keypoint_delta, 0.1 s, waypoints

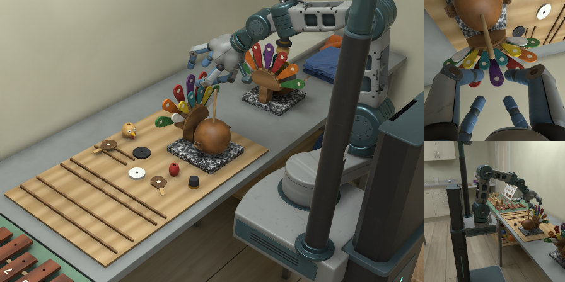R 24 849 1608, -56 76 35, -81 -59 -2, 58, tips 0 -38 157, 39 0 157, 0 39 157, -39 0 157. Base. Camera 1114, 3 56 83, 100 -6 0

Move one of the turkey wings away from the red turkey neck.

R433470467558521451550559481t500499500i500500500m500500500r500500500 B500500500
